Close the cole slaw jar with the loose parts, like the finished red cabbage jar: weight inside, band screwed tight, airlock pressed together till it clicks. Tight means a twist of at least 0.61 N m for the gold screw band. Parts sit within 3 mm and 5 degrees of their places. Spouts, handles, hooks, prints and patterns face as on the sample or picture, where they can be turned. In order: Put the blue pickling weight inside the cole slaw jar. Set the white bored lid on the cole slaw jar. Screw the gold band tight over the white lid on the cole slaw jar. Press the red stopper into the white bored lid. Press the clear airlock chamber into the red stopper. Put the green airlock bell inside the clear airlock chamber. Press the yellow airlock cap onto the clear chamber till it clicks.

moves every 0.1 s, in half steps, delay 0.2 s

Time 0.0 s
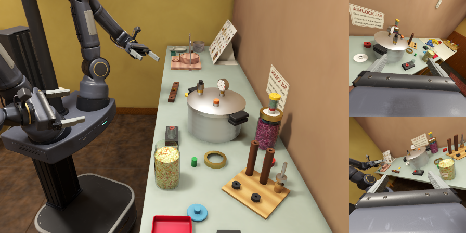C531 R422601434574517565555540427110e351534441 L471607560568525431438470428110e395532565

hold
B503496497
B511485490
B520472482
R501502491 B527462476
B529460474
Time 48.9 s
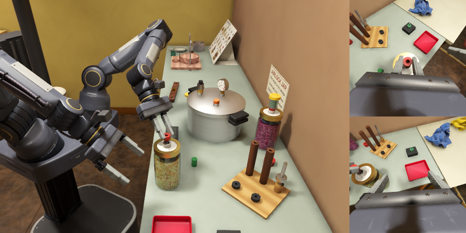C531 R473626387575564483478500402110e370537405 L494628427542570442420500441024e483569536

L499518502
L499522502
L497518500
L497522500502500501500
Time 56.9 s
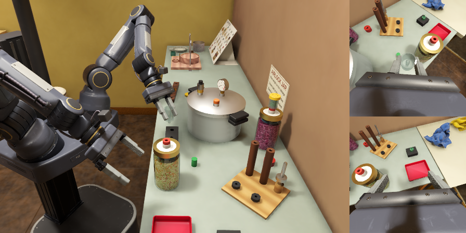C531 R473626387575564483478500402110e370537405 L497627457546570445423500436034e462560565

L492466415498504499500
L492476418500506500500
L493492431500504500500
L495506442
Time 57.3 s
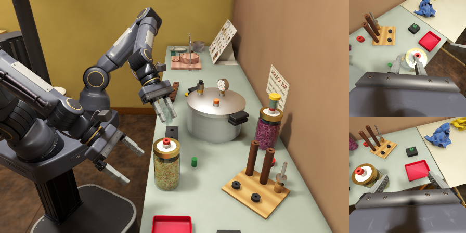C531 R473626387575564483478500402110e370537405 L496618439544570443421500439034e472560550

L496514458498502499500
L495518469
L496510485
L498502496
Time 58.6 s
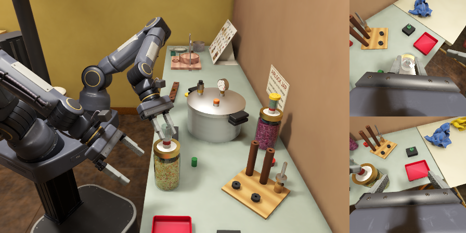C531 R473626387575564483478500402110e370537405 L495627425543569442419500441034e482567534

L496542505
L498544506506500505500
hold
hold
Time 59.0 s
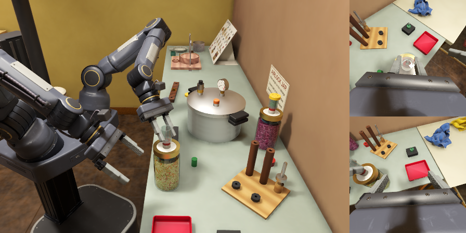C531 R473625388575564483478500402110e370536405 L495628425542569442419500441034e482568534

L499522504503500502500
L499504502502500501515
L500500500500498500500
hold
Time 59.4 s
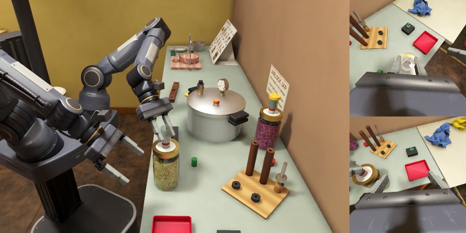C531 R473626387575564483478500402110e370537405 L494628425542569442419500441034e482567534

L499500502500500500500
hold
hold
L497492500
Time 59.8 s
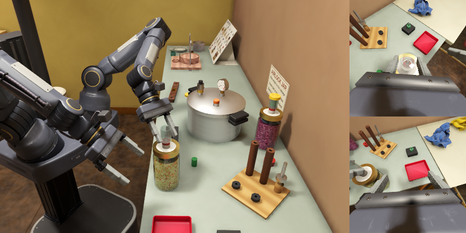C531 R473626387575564483478500402110e370537405 L495628425542570442419500441049e482567534

L497470500e495494506
L499444502
L506428499
L518428496500498500497
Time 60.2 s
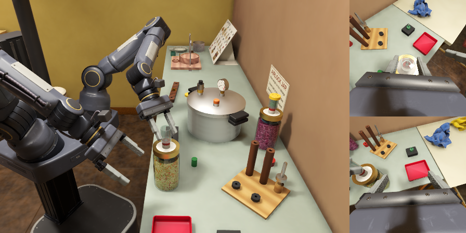C531 R473626387575564483478500402110e370537405 L495624425542570442419500441049e481566534

L537442500498496499500
L559466511
L571504529498494499500e510520527
L573536545497492498500e513528537
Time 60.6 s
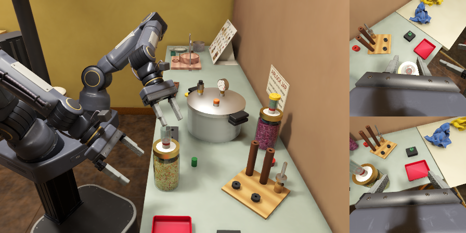C531 R473626387575564483478500402110e370537405 L500611425544569442420500440049e478562536

L560562553497494498500
L548580557498494496500
L533590553498494496500
L523596551498492499500e516540529
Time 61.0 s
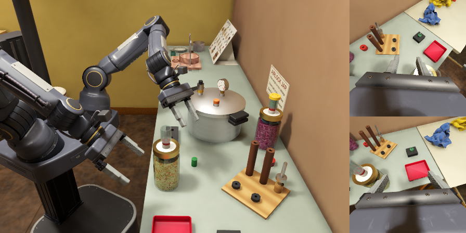C531 R473626387575564483478500402110e370537405 L515620434547568443423500436046e480567543

L513598547498492499500e523552526
L507598545498492499500e526562526
L499592539497494498500
L495584534498494496500
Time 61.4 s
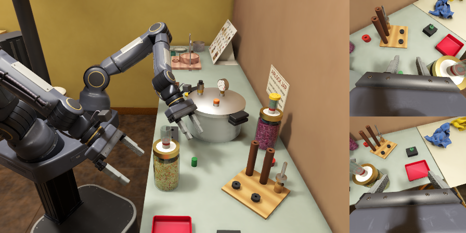C531 R473626387575564483478500402110e370537405 L520641444551566445427500432046e483575550

L492574529
L492564524498496499500
L493550520
L492538514500498500500
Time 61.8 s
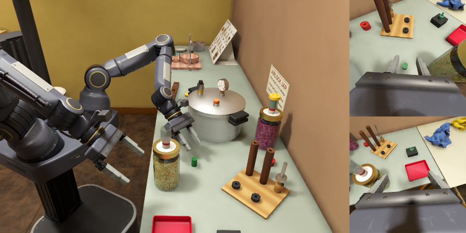C531 R473626387575564483478500402110e370537405 L519658451554565446429500430046e487589555

L494520508
hold
hold
hold
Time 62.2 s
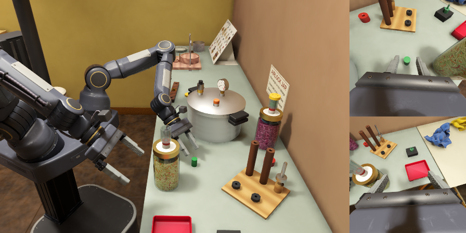C531 R473626387575564483478500402110e370537405 L518665454554565446430500429046e489597557

L506514492
L512530487
L515534486
L510526490
L504514495
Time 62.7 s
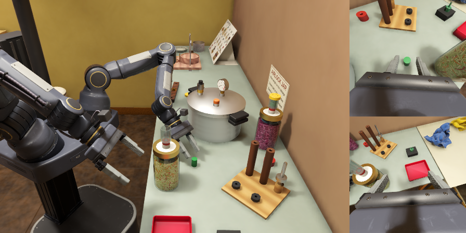C531 R473626387575564483478500402110e370537405 L520668452554565447430500429046e490600556

hold
hold
L498498499500500500470
hold
hold
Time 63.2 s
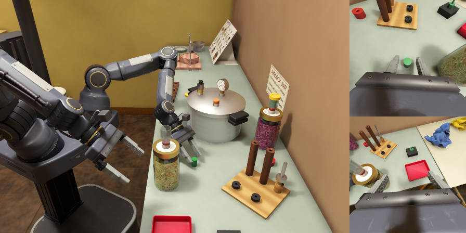C531 R473626387575564483478500402110e370537405 L521672451554565447430500429046e491604554

hold
hold
hold
hold
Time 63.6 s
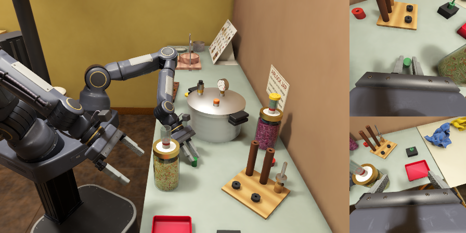C531 R473626387575564483478500402110e370537405 L521672451554565447430500429022e491604554

L499498502498500499494
hold
hold
hold
hold
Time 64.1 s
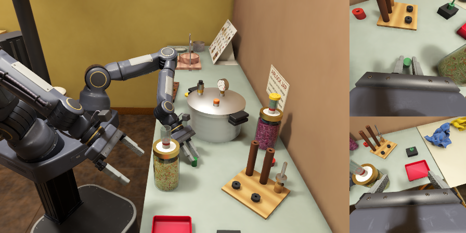C531 R473626387575564483478500402110e370537405 L521672451555564446430500429022e491604555

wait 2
L497470500e496480502
L497440500
L497416498502502501500
L492404494500506500500
L485392489500508500500
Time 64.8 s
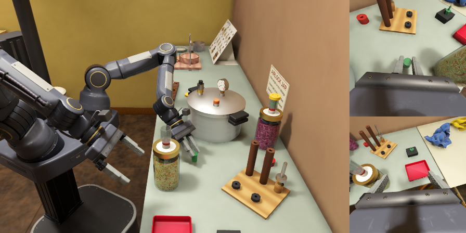C531 R473625388575564483478500402110e370537405 L521664451555564446430500429022e490599555

L482390487500506500500e459404495
L480392480500506500500e457416491
L475392477500508500500e455422490
L467396471500508500500e457432488
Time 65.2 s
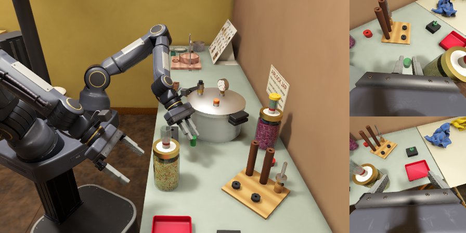C531 R473626387575564483478500402110e370537405 L518642448552564444427500432022e483578554

L462398468500506500500e465446487
L457406464500506500500
L450412459500506500500
L447426454500506500500
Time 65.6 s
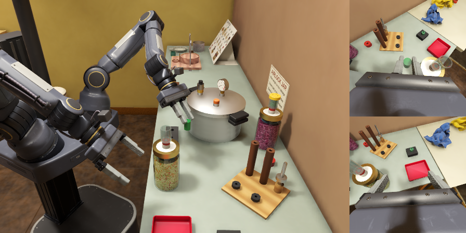C531 R473626387575564483478500402110e370537405 L511620442549565441423500436022e474564552

L447442454498506499500
L450466457497506500500
L454486462
L463506469500504500500
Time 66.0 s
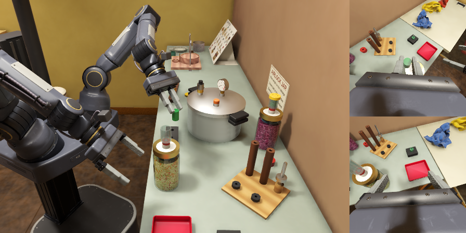C531 R473626387575564483478500402110e370537405 L501606433546564439420500439022e470557546

L472518480
L485514489
hold
hold
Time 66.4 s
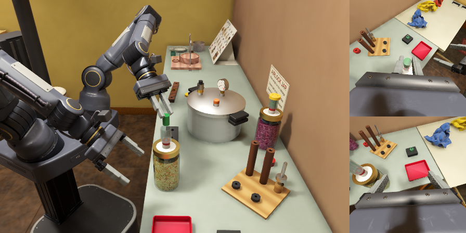C531 R473626387575564483478500402110e370537405 L494607426545564438419500441022e472556540

hold
hold
L499516502e511512498
L500532503
L502538501
